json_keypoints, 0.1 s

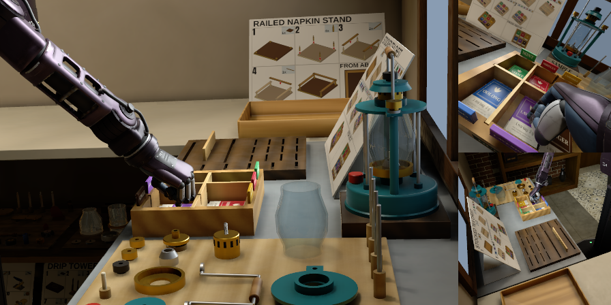R 419 -336 847, -1 30 -95, 99 -13 -5, 0, tips 18 37 68, 15 39 104, 5 37 62, -9 34 56, -19 32 50. Base. Camera 504 -1656 1263, 1 97 -24, 100 -2 -6
{"arm": {"points": [420.5, -371.9, 961.8, 409.4, -334.4, 847.9, 429.2, -337.1, 846.9], "thumb": [17.9, 36.7, 67.7], "index": [14.7, 38.9, 104.2], "middle": [5.2, 36.9, 62.2], "ring": [-8.6, 34.1, 55.9], "little": [-18.8, 32.4, 49.9]}, "base": [0.0, 0.0, 0.000]}

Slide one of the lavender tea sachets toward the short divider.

{"arm": {"points": [420.9, -365.7, 960.5, 409.4, -328.2, 846.6, 429.2, -330.9, 845.5], "thumb": [18.2, 36.8, 67.9], "index": [14.3, 41.1, 105.9], "middle": [5.2, 36.9, 62.1], "ring": [-8.7, 33.8, 56.1], "little": [-18.7, 32.4, 49.9]}}
